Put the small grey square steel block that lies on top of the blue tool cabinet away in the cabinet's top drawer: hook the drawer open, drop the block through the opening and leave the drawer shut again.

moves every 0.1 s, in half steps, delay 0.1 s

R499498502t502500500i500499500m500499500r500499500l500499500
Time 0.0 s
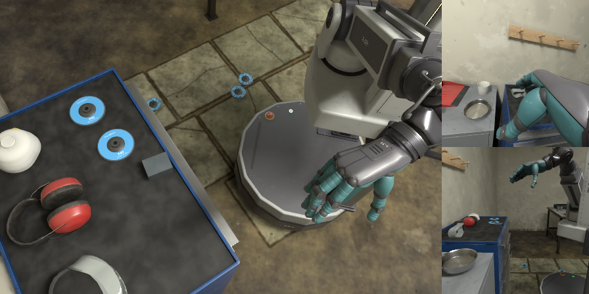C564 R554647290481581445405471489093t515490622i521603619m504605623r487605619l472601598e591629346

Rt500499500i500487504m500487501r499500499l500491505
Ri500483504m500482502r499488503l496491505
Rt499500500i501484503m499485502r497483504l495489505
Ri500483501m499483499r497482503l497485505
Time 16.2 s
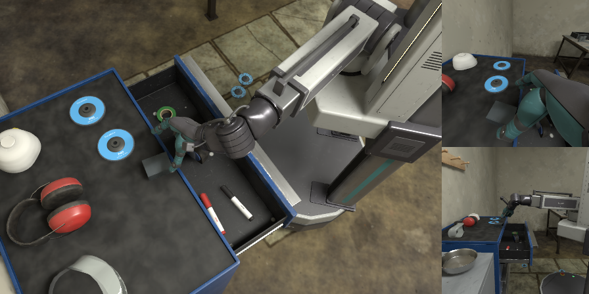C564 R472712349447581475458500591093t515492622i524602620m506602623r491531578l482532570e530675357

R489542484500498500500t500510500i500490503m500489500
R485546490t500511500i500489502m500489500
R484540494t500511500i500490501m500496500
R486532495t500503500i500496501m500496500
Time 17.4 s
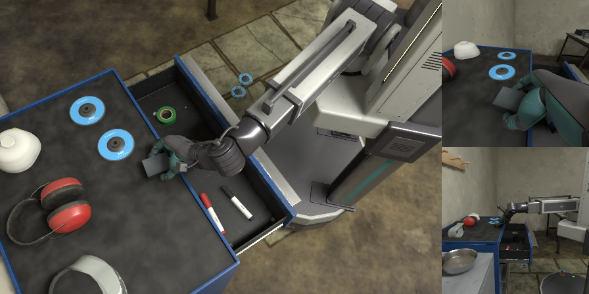C564 R468727345447581475457500590053t515514622i524582623m506582623r491531577l482532570e526687353

Rt500501500i500496500m500495500
Rt500506500i500491500m500490500
Rt500509500i500489500m500489500
Rt500509500i500496500m500501500
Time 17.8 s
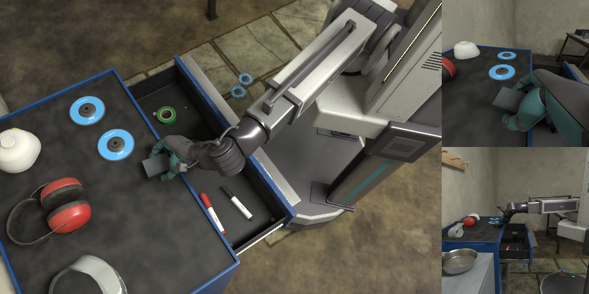C564 R468727345447581475457500590048t515514622i524578623m506578623r491532578l482532570e526687353

Rt500505499i500497500m500497499
Rt501521495i499490499m500488497r500499496l501500497
Rt503534488i498480496m499478493l502499496
Rt504539485i498477495m499477492r500499496
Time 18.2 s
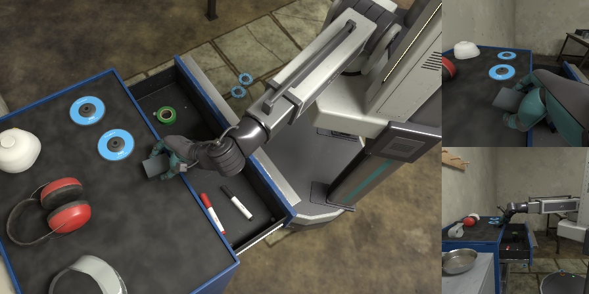C564 R468727345447581475457500590045t515517622i524577623m506577623r492531577l482532569e526687353

R499494502t504541484i498476495m499475492r500499496l502499496
R499486502m499476492r500499496l501499496
R499472502r500499496l501499496
R501460502t504538486i497479496m499479493r500499496l501500496
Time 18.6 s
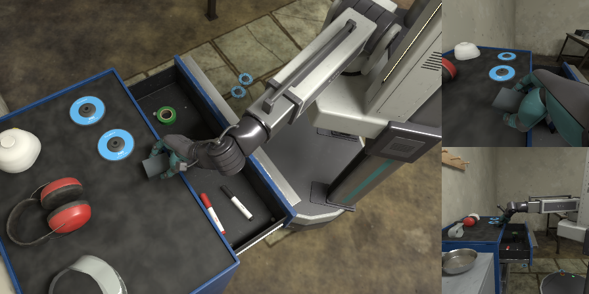C564 R468725345447581475457500590044t515517622i524575623m506575623r492530573l483530563e526686353

R501458502t504533489i498482497m500482494r500499496l501500497
R499464502t503528492i498485498m500484496r500499496l501500497
R499474502t503524493i499487498m500486496r500499496l500500498
Rt502521495i499489499m500488497r500500496l500500498
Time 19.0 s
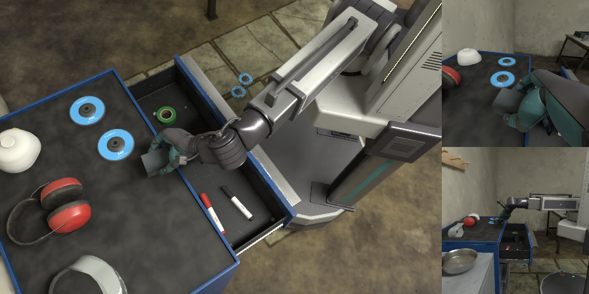C564 R468717345447581475457500590044t515516622i524575623m506575623r492529568l484530559e526679353

Rt502518496i499490499m500489497r500500496
Rt502520496i499489499m500488497l500501499
Rt502522494i499488498r500500497
R494498502501496502500t503527493i499486498m499486496
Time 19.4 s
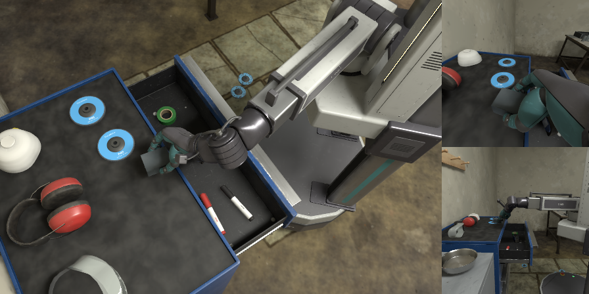C564 R468716345447581475457500590045t515515622i524575623m506575623r492528565l483531557e526678353

R488500501500490508500t503529491m499485495
R484500500500486515500t504534489i498483497m499482494
R480500501501480518500t504535489
R476500502502476522500t504534489
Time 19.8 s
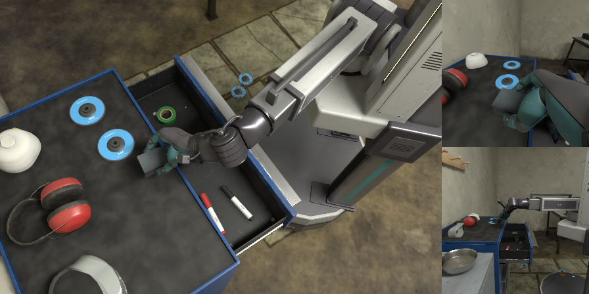C564 R466716344444577471450496586044t515516622i524575623m506575623r492528564l483531557e527680355

R474500503502474524500t503533490
R472502503502474524500t503530491i499484497m500484495
R470500504501472525500t503528492i499485497m500485495
R471500506501470525500t502527493i499486498
